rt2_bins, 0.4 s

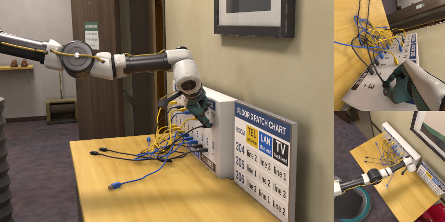R 591 -588 171, 50 -27 -82, 48 88 0, 3, tips 15 34 124, 16 58 126, 6 45 63, -10 43 56, -22 42 51. Base. Camera -504 -1539 496, 68 71 -19, 72 -70 -2

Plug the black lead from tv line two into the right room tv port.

0 122 132 126 125 121 124 232 128 118 130 127 138 130 128 128 128 128 128 128 128 128 128 128 128 128
